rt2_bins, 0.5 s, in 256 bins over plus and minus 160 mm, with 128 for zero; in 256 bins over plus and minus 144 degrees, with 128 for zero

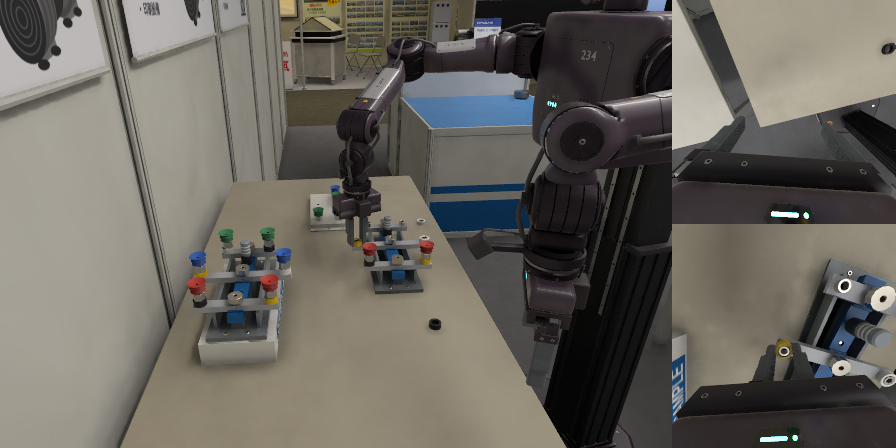R 519 -189 75, 0 0 -100, -98 -20 0, 23. L 436 383 190, 0 0 -100, -52 -86 0, 110. Base. Camera 798 792 609, -20 -88 -44, -97 23 -2

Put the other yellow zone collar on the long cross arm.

0 128 128 128 128 128 128 166 128 128 128 128 128 128 0 128 128 128
